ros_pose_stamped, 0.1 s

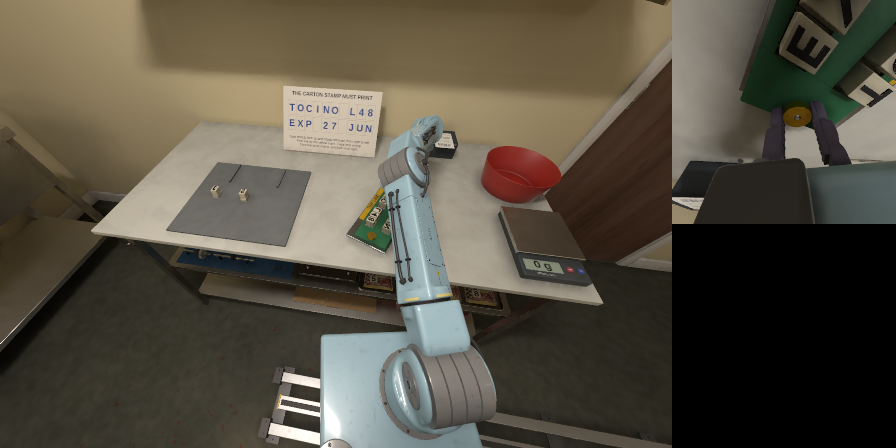R 738 -142 842, 0 0 -100, -15 99 0, 27. Base. Camera 16 182 1451, 63 -2 -78, -4 -100 0
pose: {position: {x: 0.7381, y: -0.1422, z: 0.8415}, orientation: {x: -0.074, y: 0.997, z: 0.001, w: 0.002}}
gripper: {position: 0.0265}
base: {forward: 0.0000, left: 0.0000, turn_left: 0.000}

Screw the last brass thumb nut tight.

pose: {position: {x: 0.7379, y: -0.1409, z: 0.8405}, orientation: {x: -0.074, y: 0.997, z: 0.001, w: 0.002}}
gripper: {position: 0.0386}
base: {forward: 0.0000, left: -0.0001, turn_left: 0.000}
